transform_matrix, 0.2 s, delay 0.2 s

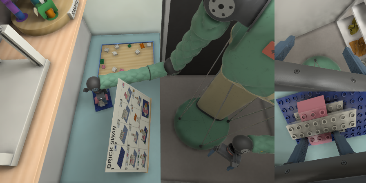R 484 -673 45, 0 1 -100, -59 -81 -1, 57. L 362 144 -11, 50 0 -86, 0 -100 0, 110. Base. Camera 595 -147 1049, -26 -33 -91, -62 77 -11
right matrix: 0.808 -0.589 -0.001 0.484 -0.589 -0.808 0.007 -0.673 -0.005 -0.005 -1.000 0.045; gripper: 0.057
left matrix: 0.865 -0.001 0.503 0.362 0.001 -1.000 -0.004 0.144 0.503 0.004 -0.865 -0.011; gripper: 0.110
base: 0.000 0.000 0.000

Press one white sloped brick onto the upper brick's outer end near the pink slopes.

right matrix: 0.818 -0.576 -0.001 0.458 -0.576 -0.818 0.007 -0.690 -0.005 -0.005 -1.000 0.071
left matrix: 0.864 -0.001 0.503 0.362 0.001 -1.000 -0.003 0.144 0.503 0.003 -0.864 -0.011
